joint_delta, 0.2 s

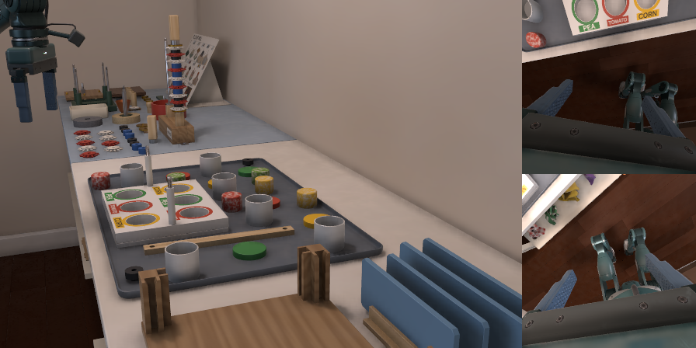R joints 124 8 -80 100 126 -97 97, 285 44 296, 0 0 -100, 0 -100 0, 110. L joints 159 77 -132 118 113 -106 39, 327 363 238, 0 0 -100, 0 -100 0, 110. Torso joints 258. Base. Camera 836 -772 448, -7 96 -29, 100 7 -2

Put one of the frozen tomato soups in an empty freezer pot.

R500501500500500500500500 L500499500500501501500500 B532532472
